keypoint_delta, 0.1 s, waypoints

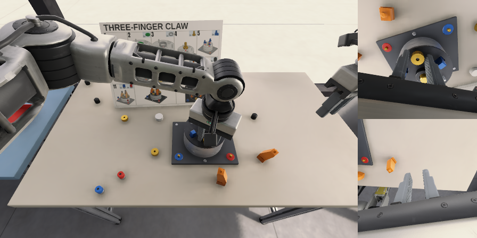R 366 299 264, 0 100 0, 96 0 29, 22. L 82 399 241, -1 100 0, -87 -1 50, 32. Base. Head 0 52. Camera 492, 0 78 62, 100 0 0

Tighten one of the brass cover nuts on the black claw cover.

R499500500 L500499500493500477506501523 B500500500 E503499
